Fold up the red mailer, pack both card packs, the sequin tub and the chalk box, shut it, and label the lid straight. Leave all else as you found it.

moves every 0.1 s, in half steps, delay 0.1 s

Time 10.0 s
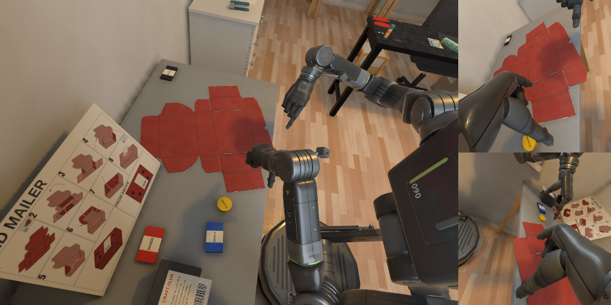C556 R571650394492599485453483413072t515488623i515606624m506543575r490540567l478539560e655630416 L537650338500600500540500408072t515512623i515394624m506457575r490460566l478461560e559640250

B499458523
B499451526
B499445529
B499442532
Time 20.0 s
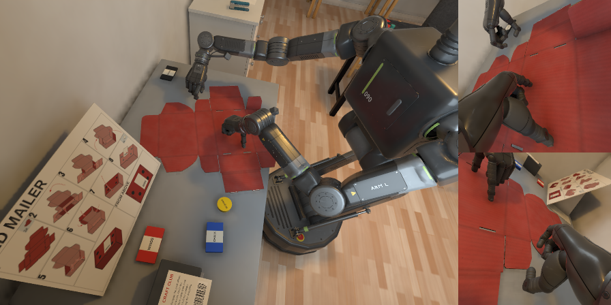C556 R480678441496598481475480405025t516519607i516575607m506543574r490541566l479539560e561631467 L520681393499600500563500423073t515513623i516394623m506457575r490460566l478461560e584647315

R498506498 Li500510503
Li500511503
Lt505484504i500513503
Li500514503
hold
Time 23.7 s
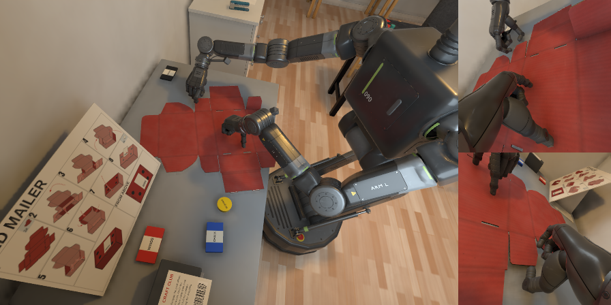C556 R481683441495598481475481405025t517519606i516575607m506543574r490541566l479539560e561632465 L520681393499600501564501423072t515514623i515396624m506457575r490460566l478461560e584647315

R504510477 Lt504486503
R506500475500502500500 Lt504487503
R503492481
R501474484500502500500
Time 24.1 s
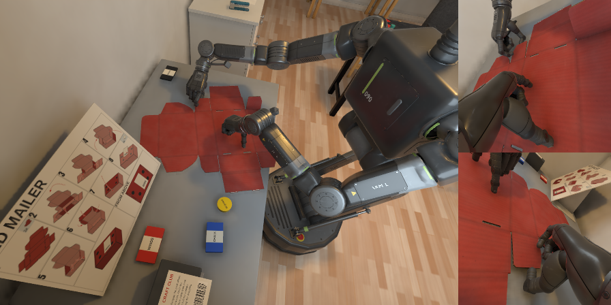C556 R481684438495598482474481405026t515518607i516575607m506543574r490541566l479539560e562634465 L520681393499600501564501423072t515514622i515396624m506457575r490460566l478461560e584647315

R502454477
R506442464
R510442450t502502499 Lt504487504i501512503
R511450433
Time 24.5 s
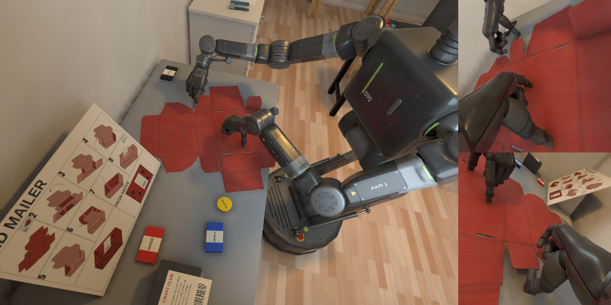C556 R482676435494598482473481405027t515517607i516575607m506543574r490541566l479539560e563634466 L520681393499600501564501423072t515514622i515397624m506457575r490460566l478461560e584647315

R511462425t502502499 Lt504488503
R513480423
R514496418t501501500 Lt504488503
R514518416502500498500
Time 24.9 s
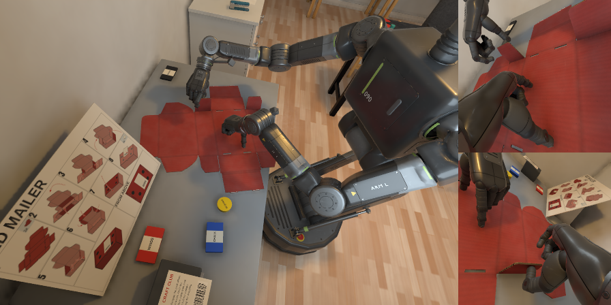C556 R484670420494598482473481405025t517519606i516575607m506543574r490541566l479539560e564636465 L520681393499600501564501423072t515514622i515396624m506457575r490460566l478461560e584647315

R514538416506500497500 Lt504488503
R510560431510502496500
R508568450510500498500t499500500 Lt504489503
R503552473
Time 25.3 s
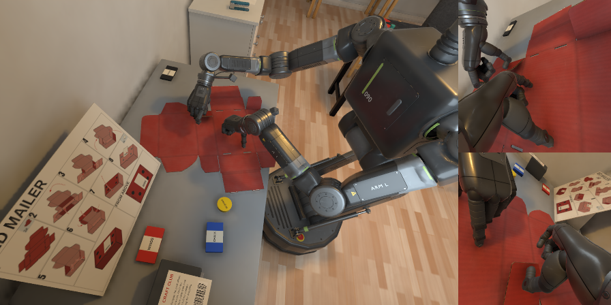C556 R486680405497599487473487405025t517519606i516575607m506543574r490541566l479539560e564642457 L520681393499600501564501423072t515514622i515397624m506457575r490460566l478461560e584647315

R503518491
R500478512498500500500t500499501
R497444527494500501500t500499501 Lt504490503
R491422542490502504500e497476539
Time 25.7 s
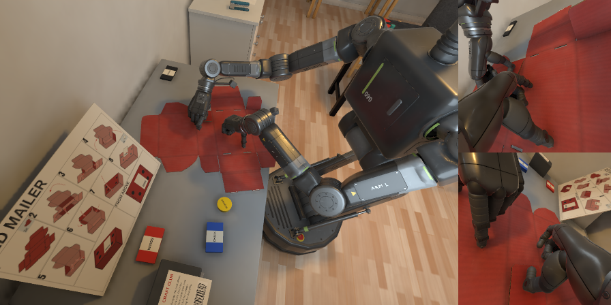C556 R486678406496599486473486405025t516519607i516575607m506543574r490541566l479539560e564641458 L520681393499600501564502423072t515514622i515397624m506457575r490460566l478461560e584647315

R492422548490500504500
R494430548494500501500
R495434543
R506452560 Lt504490503
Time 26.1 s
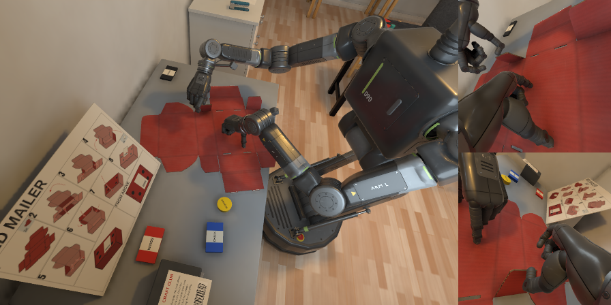C556 R485665414495598482473481406025t516519607i516575607m506543574r490541566l479539560e564637463 L520681393499600501564502423073t515515622i515397624m506457575r490460566l478461560e584647315

R521474584500498500500
R534500604500496500500
R541514607500494500500 Lt503491502
R544524604500492498500
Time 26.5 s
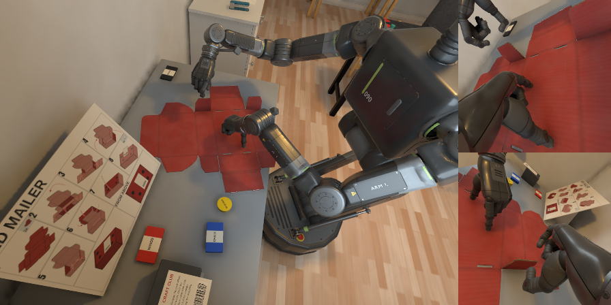C556 R489661431495598482474481405025t516519607i516575607m506543574r490541566l479539560e567634472 L520681393499600501564502423073t515515622i515397624m506457575r490460566l478461560e584647315

R546528600500492498500
R545530598500492500500 Lt503492502
R548534599500494500500
R543538596500496500500
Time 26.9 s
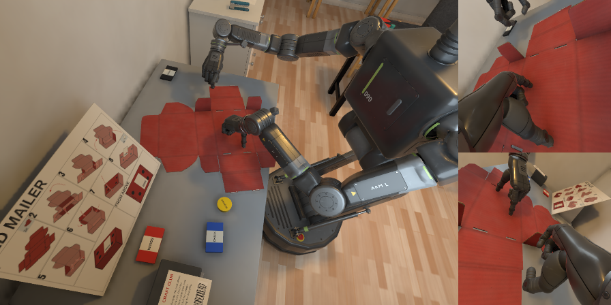C556 R498667450495598481479480404025t516519607i516575607m506543574r490541566l479539560e576634481 L520681393499600501564501423072t515514622i515397624m506457575r490460566l478461560e584647315

R540546589502496498500 Lt503493501
R529552562
R518554535 Lt503494501
R508538513 Lt504494501
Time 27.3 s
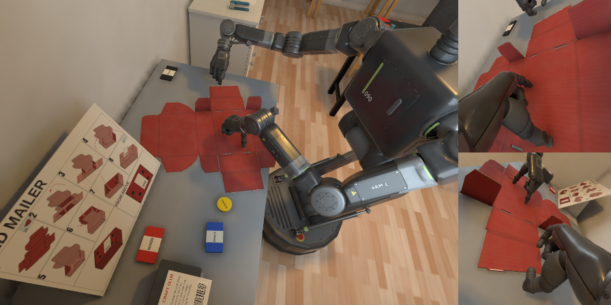C556 R505676466496598481481481404025t516519607i516575607m506543574r490541566l479539560e583633487 L520681393499600501564501423072t515514622i515396624m506457575r490460566l478461560e584647315

hold
hold
R500500498
hold
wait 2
